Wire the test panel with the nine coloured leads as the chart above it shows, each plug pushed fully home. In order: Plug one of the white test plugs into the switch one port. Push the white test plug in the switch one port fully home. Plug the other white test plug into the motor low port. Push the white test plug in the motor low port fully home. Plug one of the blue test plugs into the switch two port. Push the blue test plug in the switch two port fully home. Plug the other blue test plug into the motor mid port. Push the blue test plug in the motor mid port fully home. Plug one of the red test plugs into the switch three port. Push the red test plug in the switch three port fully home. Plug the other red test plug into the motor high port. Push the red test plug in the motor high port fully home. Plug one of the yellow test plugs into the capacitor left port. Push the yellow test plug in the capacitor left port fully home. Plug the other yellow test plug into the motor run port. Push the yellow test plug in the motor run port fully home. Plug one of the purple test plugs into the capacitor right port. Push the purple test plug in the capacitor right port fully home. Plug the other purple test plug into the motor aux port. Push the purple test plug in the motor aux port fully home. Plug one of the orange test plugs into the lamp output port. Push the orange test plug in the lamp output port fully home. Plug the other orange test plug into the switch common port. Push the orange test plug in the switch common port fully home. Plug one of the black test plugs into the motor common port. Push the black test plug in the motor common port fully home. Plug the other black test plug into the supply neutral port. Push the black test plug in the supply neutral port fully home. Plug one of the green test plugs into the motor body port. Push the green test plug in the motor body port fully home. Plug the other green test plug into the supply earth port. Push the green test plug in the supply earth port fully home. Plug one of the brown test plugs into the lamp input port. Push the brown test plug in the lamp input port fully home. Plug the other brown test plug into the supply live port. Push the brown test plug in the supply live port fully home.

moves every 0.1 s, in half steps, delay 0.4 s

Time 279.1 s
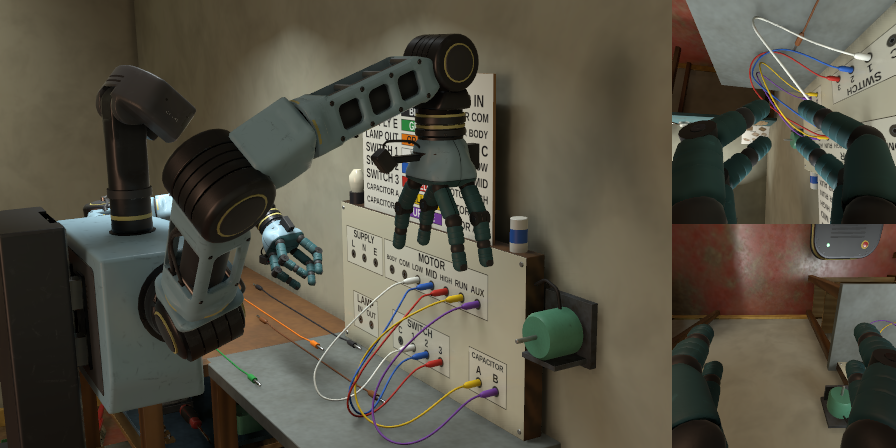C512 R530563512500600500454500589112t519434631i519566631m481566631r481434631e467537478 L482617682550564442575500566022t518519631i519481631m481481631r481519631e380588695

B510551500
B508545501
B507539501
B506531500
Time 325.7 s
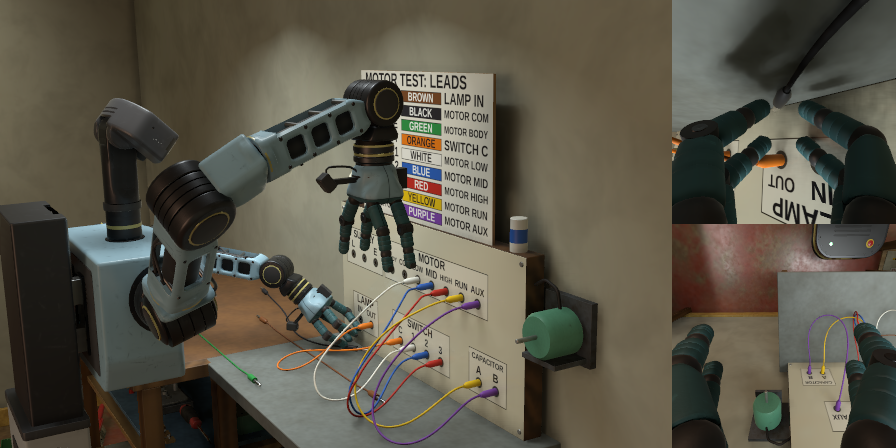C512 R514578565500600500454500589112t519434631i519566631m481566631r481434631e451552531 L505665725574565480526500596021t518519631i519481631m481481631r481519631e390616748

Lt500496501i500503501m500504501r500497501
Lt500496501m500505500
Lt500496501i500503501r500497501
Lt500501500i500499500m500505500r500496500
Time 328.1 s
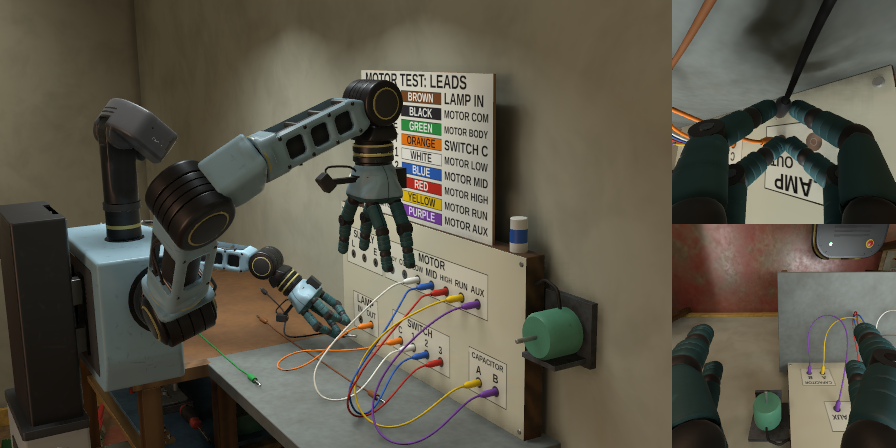C512 R513578565500600500454500589112t519434631i519566631m481566631r481434631e451552531 L498658726574564480526500597008t518511631i519487631m481495631r481507631e383612750

L490490497500496500500
L479478494500492500500
L464458488500484500500
L453440482499478502500
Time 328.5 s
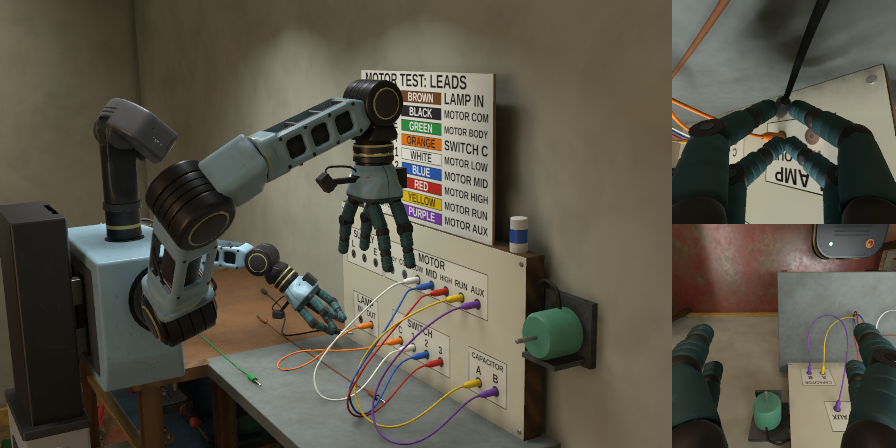C512 R513578565500600500454500589112t519434631i519566631m481566631r481434631e451552531 L497657727574564480526500597008t518511631i519487631m481495631r481507631e381612750

L451422468500472503500t500496499i501507497m500507497r500494497
L458410453500466503500t500495498i501509496m500508496r500492496
L474402435502462501500t500494498i501510496m500510496r500491496
L491398423500458500500t500493497i501511495m500511494r500490495
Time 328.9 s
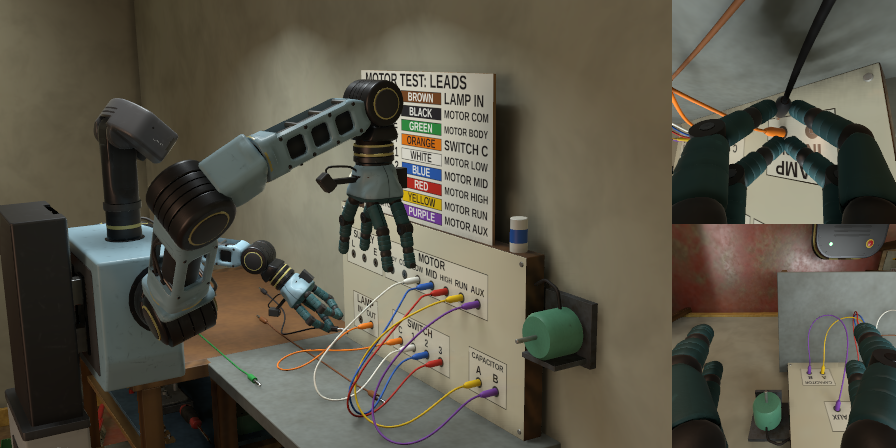C512 R513578566500600500454500589112t519434631i519566631m481566631r481434631e451552531 L494654726574565483522500598008t518511631i519487631m481495631r481507631e378610750

L508400410500456500500t500492497i501512495m500512494r500488494e612486502
L522404401498454499500t500491496i501514494m500513493r500487493
L536414397501454498500i501514494
L544422393501454498500i501514494m500513493
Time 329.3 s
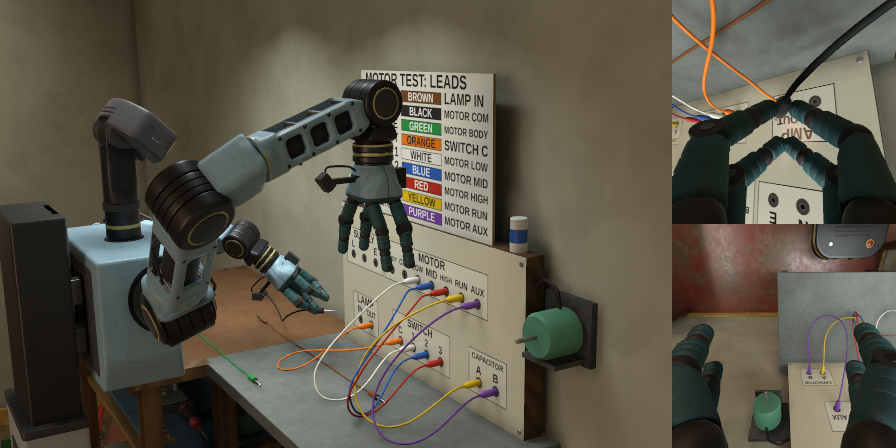C512 R513578565500600500454500589112t519434631i519566631m481566631r481434631e451552531 L487641720575566497504500600008t518511631i519488630m481495631r481507631e375607750

L553434394501456498500t500492497i501514494
L555444398501460498500
L557458408500466500500t500493498i501512495m500511495r500489495
L559470419500472500500t500494498i501510496m500510495r500490496
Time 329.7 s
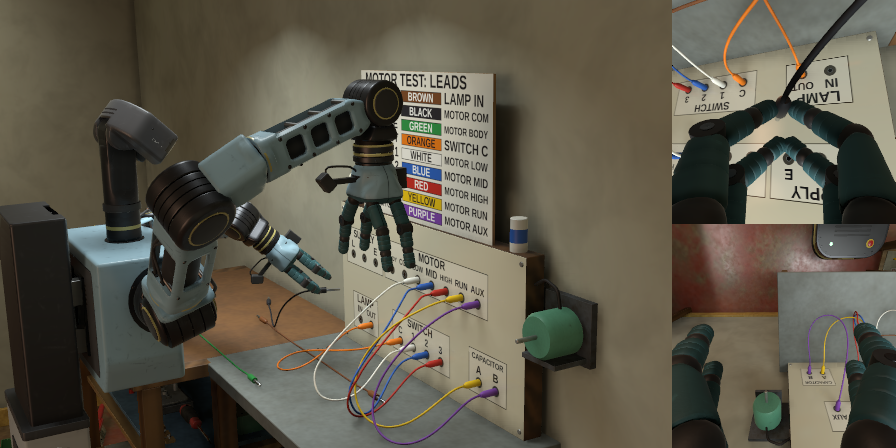C512 R513578566500600500454500589112t519434631i519566631m481566631r481434631e451552532 L490625705574566515479500598007t518511630i519488630m481495630r481507630e396604749

L561480433500476500500t500493497i501512495m500511494r500489495
L561488446501480498500t500492497i501513495m500513494r500487494
L558494464501486498500i501514494m500513493
L555498484501490498500i501514494
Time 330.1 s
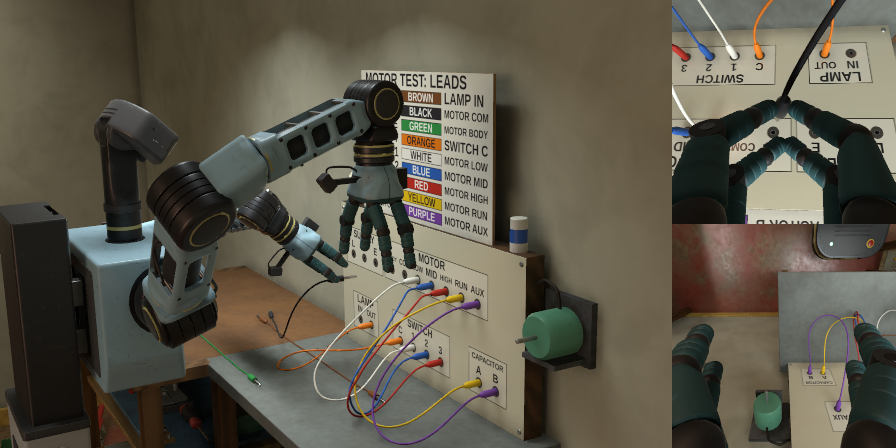C512 R514578565500600500454500589112t519434631i519566631m481566631r481434631e451552532 L500616689568566533457500590007t518511631i519488630m481496630r481507630e425598735

L550504503i501514494
L545506514
L534506518
L523504515
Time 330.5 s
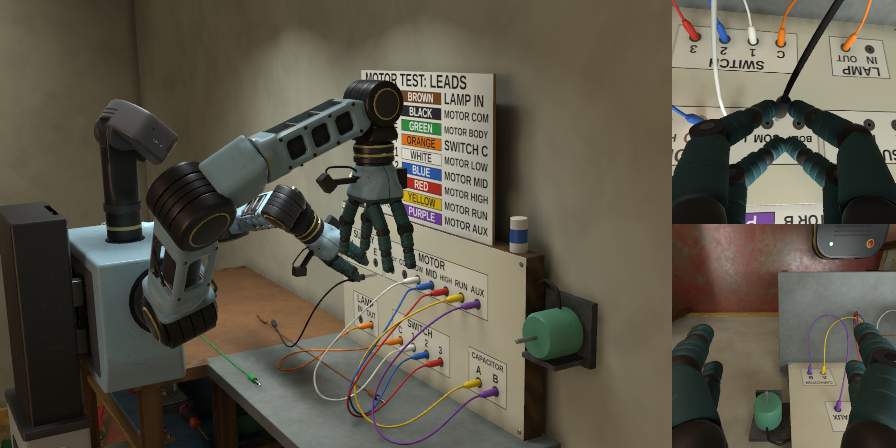C512 R514578565500600500454500589112t519434631i519566631m481566631r481434631e451552532 L510613679563566541446499584007t518511631i519488630m481496630r481507630e438595721

L513502510
Lt500494498i501509496m500509496r500491496
Lt500497499i501506498m500505498r500495498
Li501506498
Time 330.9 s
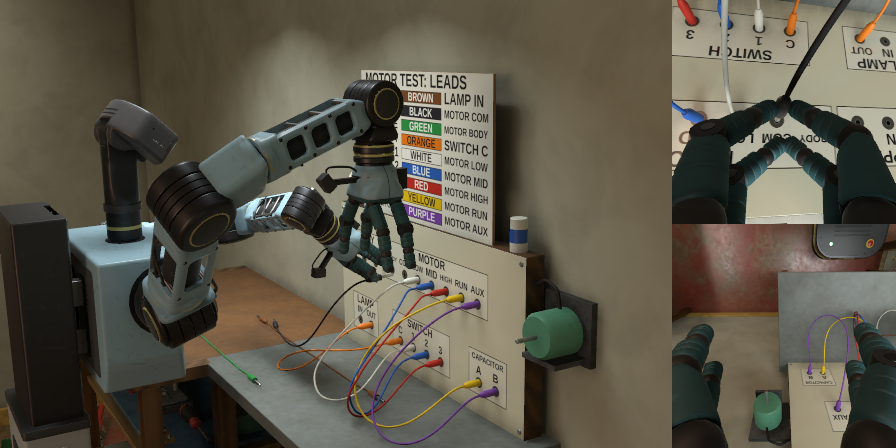C512 R514578565500600500454500589112t519434631i519566631m481566631r481434631e451552532 L518614680562566543443499582007t518511631i519488630m481496630r481507630e441595717

Li501506498
Li501506497
Li501506497
Li501506497
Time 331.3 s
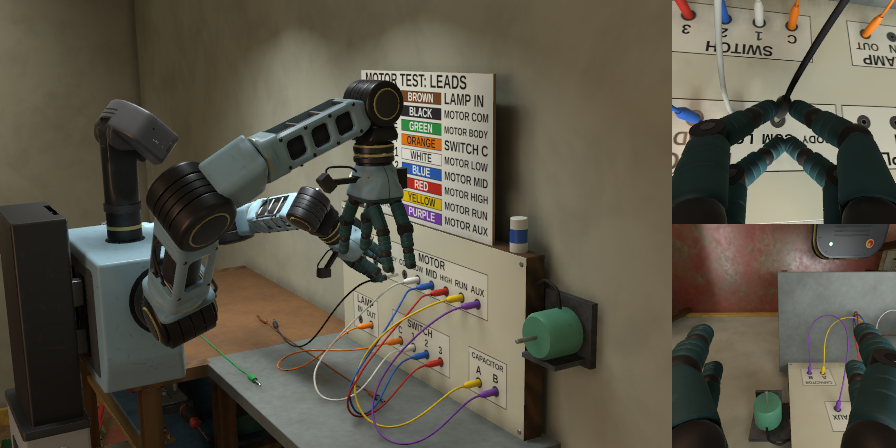C512 R513578565500600500454500589112t519434631i519566631m481566631r481434631e451552531 L520614681562566543444499583007t518511631i519488630m481495631r481507631e441595717

L495500504i501506498
Li501506498
Li501506498
Li501506498
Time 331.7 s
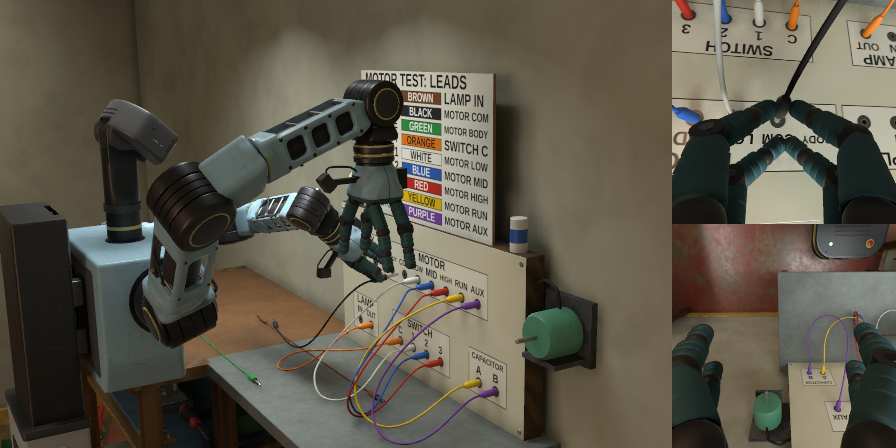C512 R514578565500600500454500589112t519434631i519566631m481566631r481434631e451552531 L520614681562566543444499583008t518511631i519487630m481495631r481507631e441595717

Li502506498
Li502506498
Li502506498
L500498503498498503500i502506498
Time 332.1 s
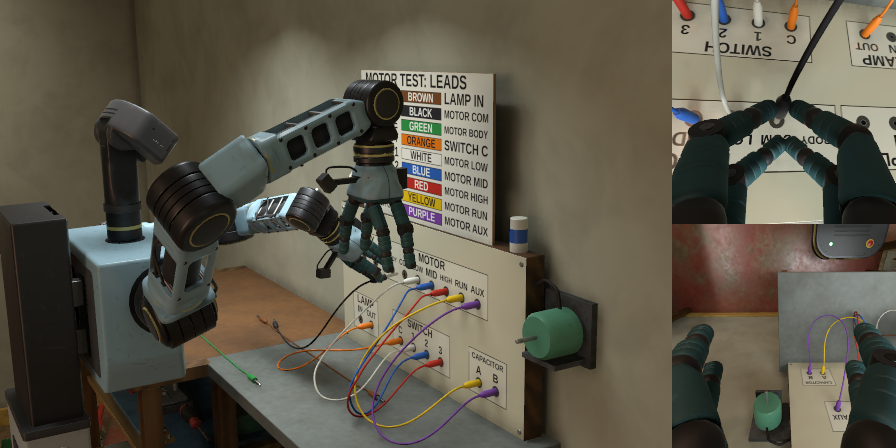C512 R513578565500600500454500589112t519434631i519566631m481566631r481434631e451552531 L520614682562566543444499583008t518511631i519487630m481495631r481507631e441595718

L505498504494498508500i502506498
L508496506492496514500i502506498e508490486
L509496504491496516500i502506498e509484482
L511496506492496514500i502506498m500506497r500494497e508486483
L511498506i502506498e509494484
L511496508i502506498
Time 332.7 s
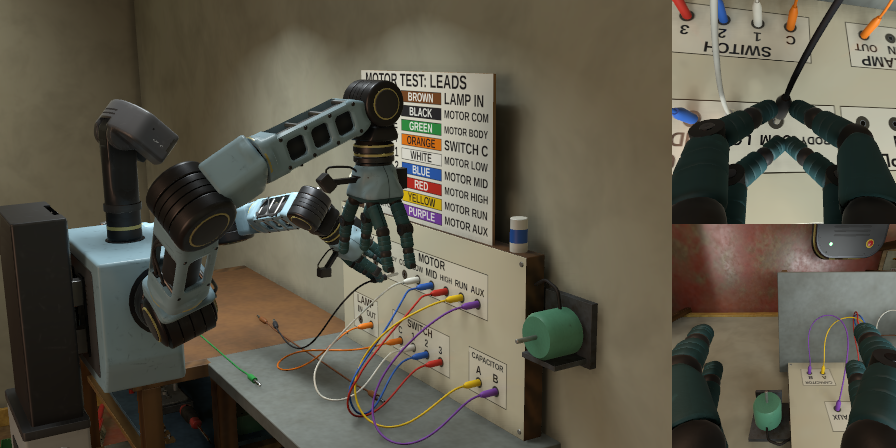C512 R513578565500600500454500589112t519434631i519566631m481566631r481434631e451552531 L520615682561567542443499582008t518511631i519487630m481495631r481507631e441595717

L511498508i502506498
L513500510500500500500i502506498
L513500510t500496498i502506498
L511500508502500497500i502506498
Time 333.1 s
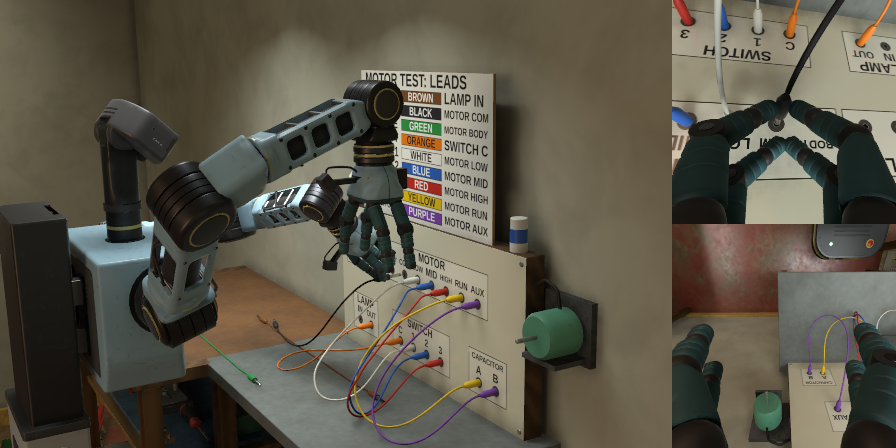C512 R514578565500600500454500589112t519434631i519566631m481566631r481434631e451552531 L523614683554574541441498581008t518511631i519488630m481495631r481507631e442593715

L506498505506500489500i502506498
L502498504507500488500t500498500i501503499m500503499r500497499
L499498502t500500501i500501500m500499500r500500501
L499498502502500494500t500502500i500498500m500498500r500502500
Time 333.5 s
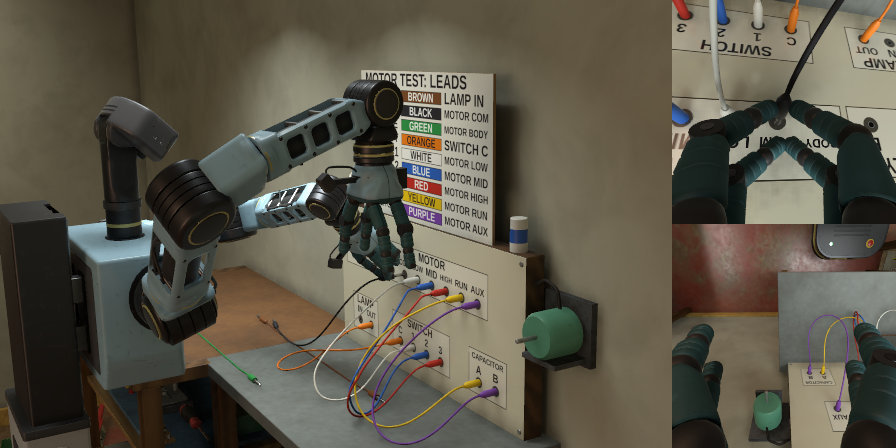C512 R513578565500600500454500589112t519434631i519566631m481566631r481434631e451551531 L525614684553574540441498581007t518511631i519488630m481495631r481507631e443593714

Lt500505500i500495500m500496500r500504500
Lt500509500i500491501m500488500r500510500
Lt500506500i500494500
Li500498500m500491500r500507500
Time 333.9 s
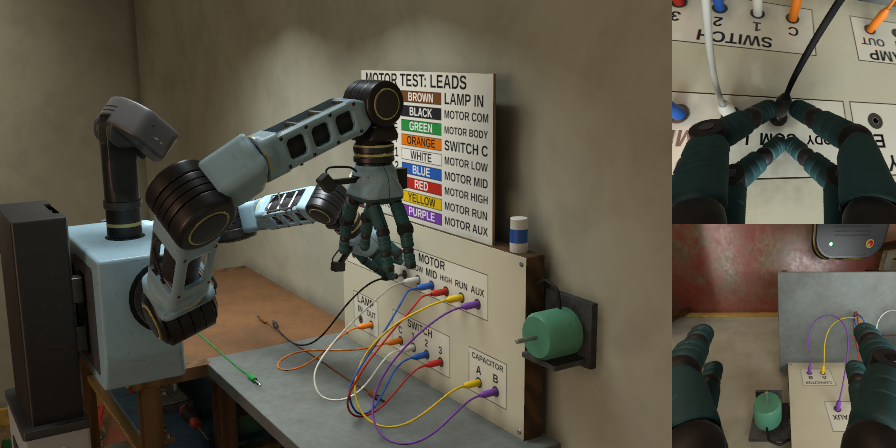C512 R513578565500600500454500589112t519434631i519566631m481566631r481434631e451551531 L526614685557570543441499581007t518511631i519488630m481494631r481508631e442593714

hold
hold
hold
L496500499504502495500
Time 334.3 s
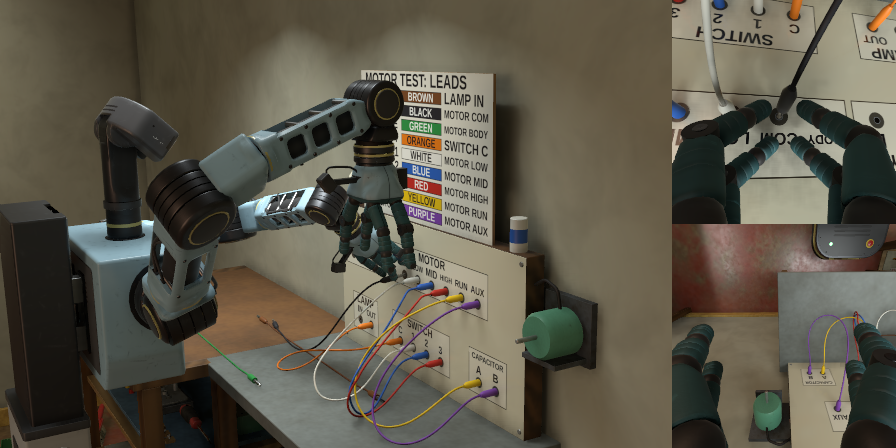C512 R514578565500600500454500589112t519434631i519566631m481566631r481434631e451551531 L527614685558569543441499581021t518519631i519481631m481485631r481515631e442594714

L491500498509506484500
L485504496516512472500
L479508494522518461500
L478510493523520460500
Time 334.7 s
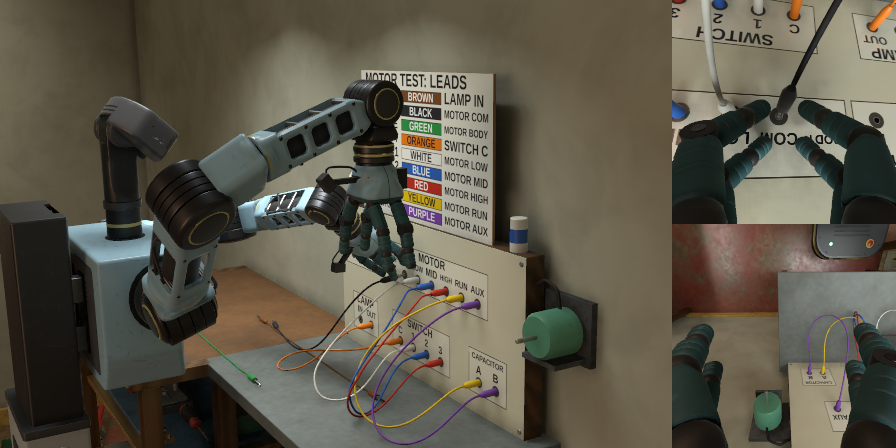C512 R514578565500600500454500589112t519434631i519566631m481566631r481434631e451551531 L527614685558569543441499581022t518519631i519481631m481481631r481519631e442594714

L478508493522518461500
L483504492517514471500
L488502496512508481500
L494500498504504491500
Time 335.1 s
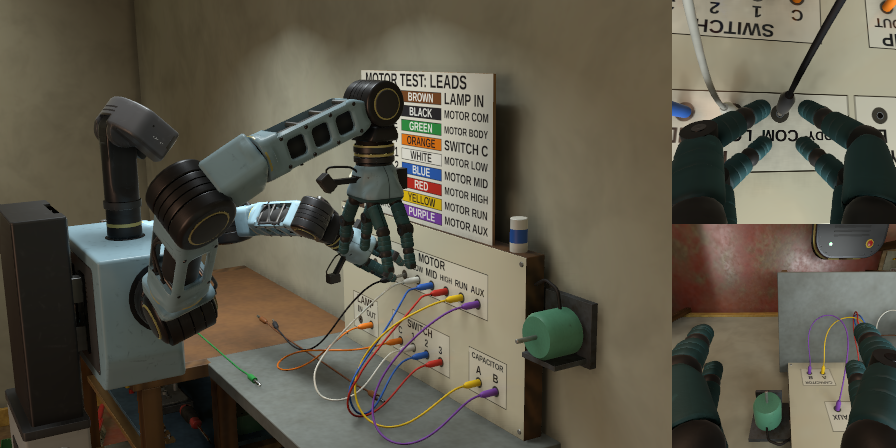C512 R513578565500600500454500589112t519434631i519566631m481566631r481434631e451551531 L525615684571555544447500585022t518519631i519481631m481481631r481519631e440595719

hold
hold
hold
L490502500502500497500
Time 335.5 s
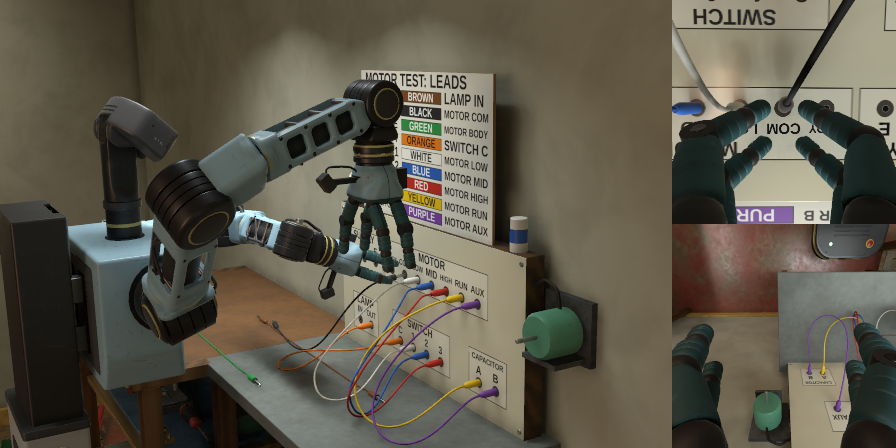C512 R513578565500600500454500589112t519434631i519566631m481566631r481434631e451551531 L523615683582538543454500589022t518519631i519481631m481481631r481519631e437598723

L486506499503500492500t500495500i500504500m500505500r500495500
L484508501504500491500
L489506502506500489500t500495500m500505500r500495500
L492502501507500488500t500495500i500504500m500505500r500495500
L493500500508500486500t500495500i500504500m500505500r500495500
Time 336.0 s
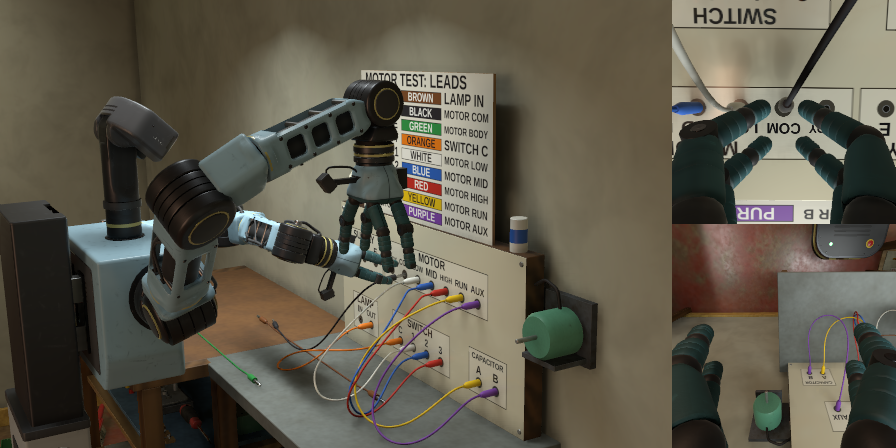C512 R514578565500600500454500589112t519434631i519566631m481566631r481434631e451551531 L523615683582537543454500589022t518519631i519481631m481481631r481519631e436598724

L494500498507500485500t500495500m500505500r500495500e499496502
L496500499505500486500t500495500i500504501m500505500r500495500
L497500500504500491500t500499500i500501500m500505500r500495500
L496498502503500492500i500499500m500505500r500495500
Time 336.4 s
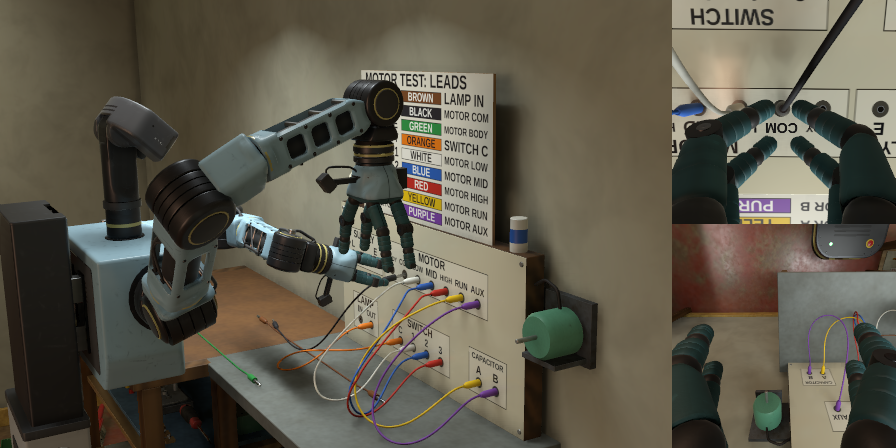C512 R513578565500600500454500589112t519434631i519566631m481566631r481434631e451551531 L521616683585531544454500589012t518513631i519485631m481487631r481513631e436599725

Lt500489495i500515493m500513493r500486493
Lt500479489i500529484m500526483r500474483
L497500500t500474484i500538474m500535472r500465472
Lt500474484i500537474
